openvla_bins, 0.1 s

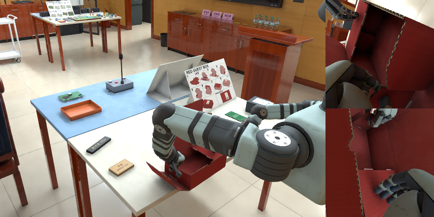R 265 196 1296, 3 74 67, -96 -16 22, 50, tips 13 8 105, 18 69 106, 3 71 106, -11 71 102. L 52 266 1255, -22 72 66, -69 36 -62, 0, tips 15 -29 91, 16 -41 91, 5 -38 51, -8 -36 47. Base. Camera 1629, 2 -89 -45

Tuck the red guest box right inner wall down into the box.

128 128 128 122 124 115 158 128 128 128 128 128 128 128 128 128 128 128 128 128 128 128 128 128 128 0 128 128 128 128 128 128 128 128 128 128 128 128 128 128 128
